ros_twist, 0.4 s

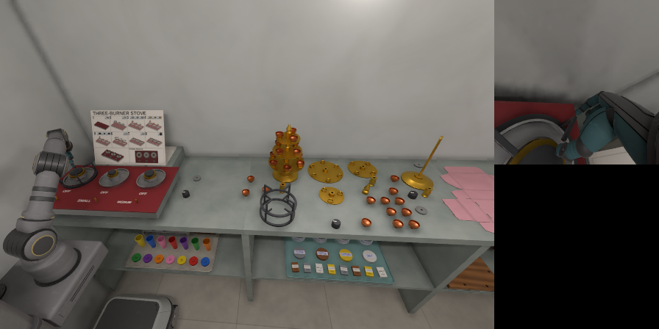R 553 264 1001, -9 -3 -100, 71 70 -8, 38, tips 12 5 104, 12 74 105, 6 36 57. Base. Camera -294 -776 1678, 78 9 -61, 9 -100 -4

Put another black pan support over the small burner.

twist: {linear: {x: -0.012, y: -0.069, z: 0.063}, angular: {x: 0.02, y: -0.02, z: -0.14}}
gripper: {position: 0.035}
thumb: {thumb_x: 0.000, thumb_y: 0.006, thumb_z: 0.000}
index: {index_x: 0.001, index_y: -0.007, index_z: 0.000}
middle: {middle_x: 0.000, middle_y: 0.001, middle_z: 0.006}
cmd_vel: {linear: {x: 0.000, y: 0.000}, angular: {z: 0.000}}
